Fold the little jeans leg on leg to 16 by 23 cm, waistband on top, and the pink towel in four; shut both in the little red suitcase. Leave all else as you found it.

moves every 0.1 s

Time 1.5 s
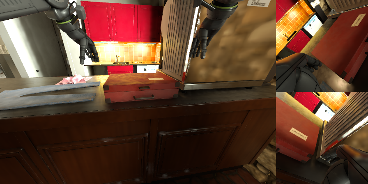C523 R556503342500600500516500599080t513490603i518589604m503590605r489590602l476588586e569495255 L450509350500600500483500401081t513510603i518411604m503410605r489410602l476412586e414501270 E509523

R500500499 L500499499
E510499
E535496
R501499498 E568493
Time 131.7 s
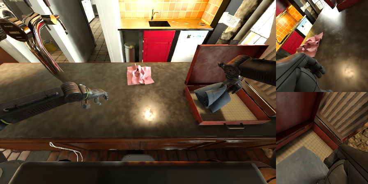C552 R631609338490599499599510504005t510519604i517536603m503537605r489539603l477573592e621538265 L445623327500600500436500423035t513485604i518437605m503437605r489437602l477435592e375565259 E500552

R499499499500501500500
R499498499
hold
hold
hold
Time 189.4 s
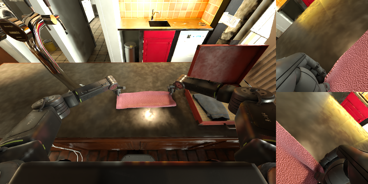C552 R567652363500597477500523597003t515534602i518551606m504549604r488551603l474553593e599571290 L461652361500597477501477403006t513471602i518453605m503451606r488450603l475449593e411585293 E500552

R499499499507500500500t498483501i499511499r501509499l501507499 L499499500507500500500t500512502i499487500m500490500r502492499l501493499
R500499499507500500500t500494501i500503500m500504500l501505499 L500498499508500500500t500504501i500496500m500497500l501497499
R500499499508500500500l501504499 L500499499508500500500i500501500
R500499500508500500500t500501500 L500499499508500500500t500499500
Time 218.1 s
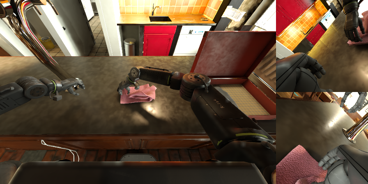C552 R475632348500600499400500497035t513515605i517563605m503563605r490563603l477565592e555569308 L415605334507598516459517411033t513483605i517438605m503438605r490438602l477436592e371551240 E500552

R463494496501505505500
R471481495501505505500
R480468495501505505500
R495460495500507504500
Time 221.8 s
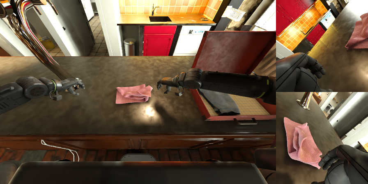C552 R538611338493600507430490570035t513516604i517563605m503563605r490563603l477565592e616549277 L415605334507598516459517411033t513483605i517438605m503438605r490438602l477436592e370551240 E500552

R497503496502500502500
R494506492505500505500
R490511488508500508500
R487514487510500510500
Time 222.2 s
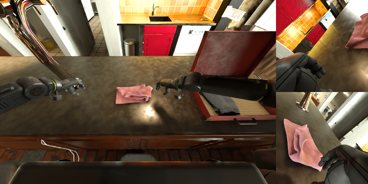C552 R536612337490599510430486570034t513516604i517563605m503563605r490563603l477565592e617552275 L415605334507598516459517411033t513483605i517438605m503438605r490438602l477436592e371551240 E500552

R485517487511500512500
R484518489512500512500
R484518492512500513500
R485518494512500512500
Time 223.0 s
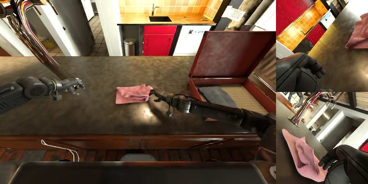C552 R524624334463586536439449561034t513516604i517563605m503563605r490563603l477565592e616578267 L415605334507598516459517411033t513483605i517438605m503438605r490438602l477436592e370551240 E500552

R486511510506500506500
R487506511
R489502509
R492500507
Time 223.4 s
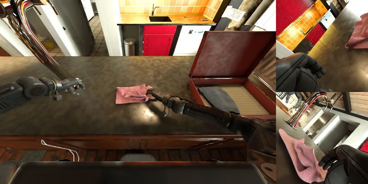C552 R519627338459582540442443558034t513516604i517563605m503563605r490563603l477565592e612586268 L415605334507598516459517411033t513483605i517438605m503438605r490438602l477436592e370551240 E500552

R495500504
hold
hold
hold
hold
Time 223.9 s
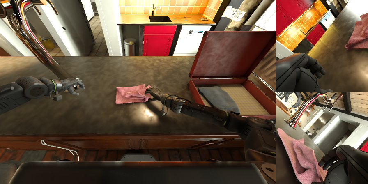C552 R518628339459582540442443558034t513516604i517563605m503563605r490563603l477565592e610587269 L415605334507598516459517411033t513483605i517438605m503438605r490438602l477436592e370551240 E500552

R501498499t500503500i500497500m500498500r500497500l500497500
Rt500506500i500494500m500495500r500494500l500495500
R501498499l500495500
Rt500505500i500494500m500495500r500494500l500495500
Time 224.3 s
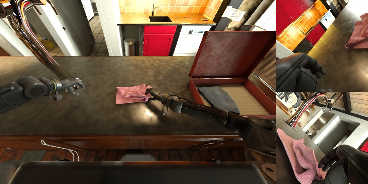C552 R518627339459582540442443558024t513521604i517557606m503559605r490558603l477560592e611587269 L415605334507598516459517411033t513483605i517438605m503438605r490438602l477436592e370551240 E500552

Rt500504500i500494500m500495500r500494500l500495500
Rt500504500i500494500m500495500r500494500l500495500
Rt500504500i500494500m500495500r500494500l500495500
Rt500504500i500494500m500495500r500494500l500495500
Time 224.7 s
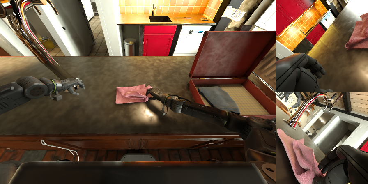C552 R518627339459582540442443558013t513525605i517551606m503553605r490551603l477554592e611587269 L415605334507598516459517411033t513483605i517438605m503438605r490438602l477436592e370551240 E500552

Rt500504500i500494500m500495500r500494500l500495500
Rt500505500i500493500m500495500r500494499l500495500
Rt500505500i500493499m500495500r500494499l500495500
Rt500505500i500492498m500495500r500494500l500495500
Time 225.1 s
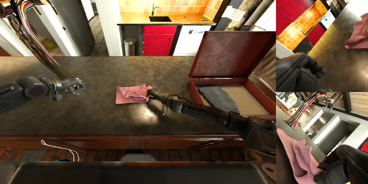C552 R518627339459582540442443558004t513530605i517545606m503547605r489544602l477549592e611587269 L415605334507598516459517411033t513483605i517438605m503438605r490438602l477436592e370551240 E500552

Rt500505500i500493498m500495500r500495500l500495500
Rt500507500m500495500r500495500l500495500
Rm500494499l500495500
Rt500503499i500497499m500493499l501496500
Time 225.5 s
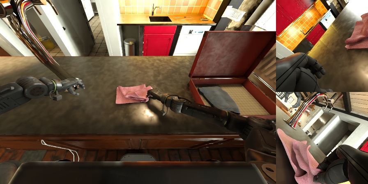C552 R518627339459582540442443558001t512530606i518544606m503543607r489538602l476542592e611587269 L415605334507598516459517411033t513483605i517438605m503438605r490438602l477436592e370551240 E500552

Rt502523492i498487495m501493497
Rt505539479i497479489m501489493
Rt508549467i497473484m502487491l500499500
Rm500486491
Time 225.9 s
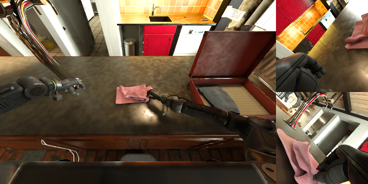C552 R518627339459582540442443558000t514531606i518542606m505543606r489538602l477540592e611587269 L415605334507598516459517411033t513483605i517438605m503438605r490438602l477436592e370551240 E500552

R500498499t506547468
R500493499499500499500
R500486500498500498500
R499477501496500496500
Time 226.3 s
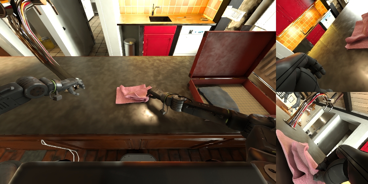C552 R518624339460583539441444559000t514532606i518543606m504542606r489538602l477540592e611585270 L415605334507598516459517411033t513483605i517438605m503438605r490438602l477436592e370551240 E500552

R498469502495500495500e503460524
R497466503494500493500
R495466504493499493500
R492469505493498493500
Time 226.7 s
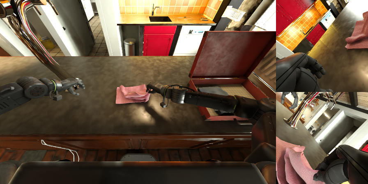C552 R516614341466588533437453562000t514532606i518543606m504542606r489538602l477540592e612571278 L415605334507598516459517411033t513483605i517438605m503438605r490438602l477436592e370551240 E500552

R489471507493497492500
R485473508493497492500
R480474510493497491500
R475475511492497492500
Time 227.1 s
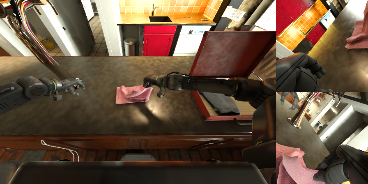C552 R511605344474594524431465563000t514532606i518543606m504542606r489538602l477540592e607557288 L415605334507598516459517411033t513483605i517438605m503438605r490438602l477436592e370551240 E500552

R471477512493497492500
R471480511493497493500e464463527
R473483510494497493500
R478487508496498495500
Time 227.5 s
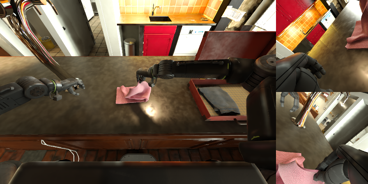C552 R501599348482597515426476563000t514532606i518543606m504542605r489538602l477540592e596545297 L415605334507598516459517411033t513483605i517438605m503438605r490438602l477436592e371551240 E500552

R483491506497498496500
R490495503
hold
hold
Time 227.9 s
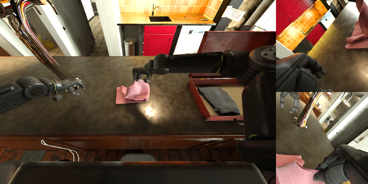C552 R498597349484598513425480563000t514532606i518543606m504542605r489538602l477540592e590540300 L415605334507598516459517411033t513483605i517438605m503438605r490438602l477436592e371551240 E500552

hold
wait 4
R502500500
hold
hold
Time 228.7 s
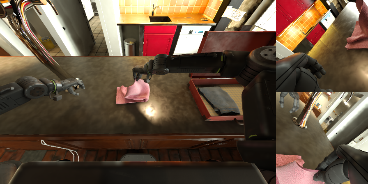C552 R498597350484598513425479563000t514532606i518543606m504542605r489538602l477540592e590541300 L415605334507598516459517411033t513483605i517438605m503438605r490438602l477436592e371551240 E500552

hold
R496500498499499499500
R489502499499498498500
R480505500498495497500
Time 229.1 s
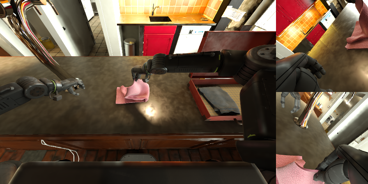C552 R495598350485598512424481562000t514532606i518543606m504542605r489538602l477540592e588540301 L415605334507598516459517411033t513483605i517438605m503438605r490438602l477436592e370551240 E500552

R474508501497494496500
R470510501497492495500e464497514
R470511502497492495500
R471511503497492495500
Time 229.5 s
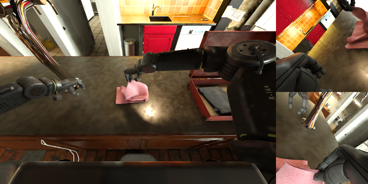C552 R486601350490599506417488555000t514532606i518543606m504541605r489538602l477540592e577539306 L415605334507598516459517411033t513483605i517438605m503438605r490438602l477436592e371551240 E500552

R473513503497493495500
R474514503497493495500
R475515503497493495500
R475516504497493495500
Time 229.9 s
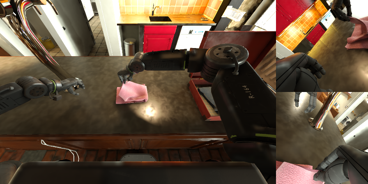C552 R476606352496600501412496548000t514532606i518543606m504541605r489538602l477540592e565543309 L415605334507598516459517411033t513483605i517438605m503438605r490438602l477436592e371551240 E500552

R475517504498494495500
R476520504498494495500
R477521505498494495500
R480523506498494495500
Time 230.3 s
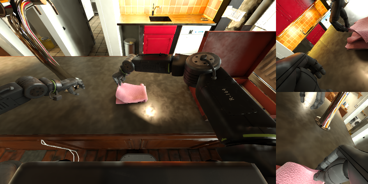C552 R468614354503600498409504541000t514532606i518543606m504541605r489538602l477540592e553550310 L415605334507598516459517411033t513483605i517438605m503438605r490438602l477436592e371551240 E500552

R483524507499495495500
R487525507499497495500
R491526507499498495500e468529493
R494525507499499496500e472530491
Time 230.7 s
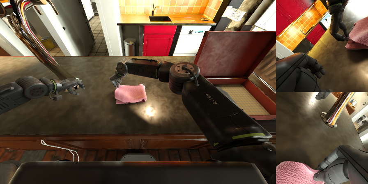C552 R463623357509599496408510537000t514533606i519543606m504541605r489538602l477540592e542559309 L415605334507598516459517411033t513483605i517438605m503438605r490438602l477436592e371551240 E500552

R497523506499500496500e474527490
R499519505e478520492
R500514503500501497500e481514493
R501508501
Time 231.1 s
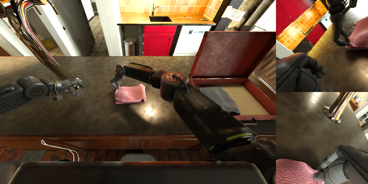C552 R463629359513599494408514537000t514533606i519543606m504541605r489538602l477540592e534567306 L415605334507598516459517411033t513483605i517438605m503438605r490438602l477436592e371551240 E500552

R501502500500500499500
hold
hold
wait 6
R501498498t505541473i496477487m501491494r500502500l499502500
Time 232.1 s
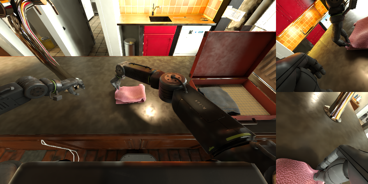C552 R463630359513599494408514537000t514533606i519543606m504541605r489538602l477540592e533567306 L415605334507598516459517411033t513483605i517438605m503438605r490438602l477436592e371551240 E500552

R500498498t501521489i499494497m500502498r500507500l498509501
R499498498t499495498i499511500m500512500r499519501l499518501
R498498498t498484499i499517500m501519501r500519501l500519500
R498498498t498480500i498519499m501518501r500513500
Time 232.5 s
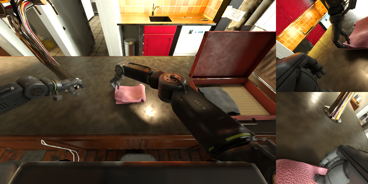C552 R462629359513599494408514537016t513526604i518555606m503554605r489555603l476557593e532567306 L415605334507598516459517411033t513483605i517438605m503438605r490438602l477436592e371551240 E500552

R498498498i499513499m501514501r501509499
R499498498t500494500i500504499m501505500l501505499
R499498498i500499500m500501500
R499498499t501502500i500498500
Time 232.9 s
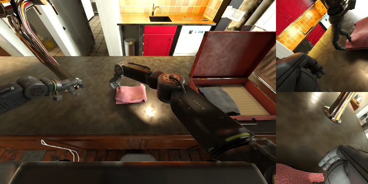C552 R461629359513599494408515537034t512516604i517563605m504563605r490562602l477563591e531567305 L415605334507598516459517411033t513483605i517438605m503438605r490438602l477436592e371551240 E500552

R499498499
R499498499t500501500m500499500
R499498498
hold
